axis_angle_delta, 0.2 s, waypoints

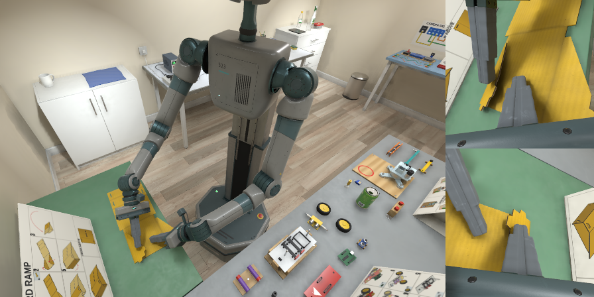R 684 -90 839, 49 56 -67, 87 -36 34, 0. L 628 -62 819, 36 -75 -56, -89 -10 -45, 0. Base. Camera 850 404 1774, -63 -38 -68, -55 83 4

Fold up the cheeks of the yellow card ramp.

right position: -0.2 0.2 -1.3; rotation: -0.20 0.94 0.26 0.2
left position: -0.4 -0.3 -1.1; rotation: 0.51 0.81 -0.29 1.3
base: 0.0 0.0 0.0
